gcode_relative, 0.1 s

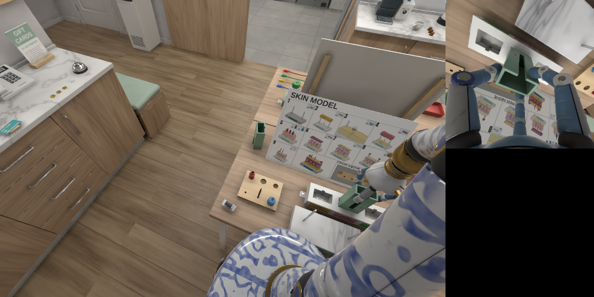R 411 -123 147, 1 -2 -100, 1 100 -2, 47, tips 0 -41 146, 22 13 146, -23 14 146. Base. Camera 7 181 732, 53 24 -81, 41 -91 0

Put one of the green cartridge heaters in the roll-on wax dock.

G91 G1 X0.2 Y0.1 Z-1.7 A0.0 B0.0 C0.0 S31.9
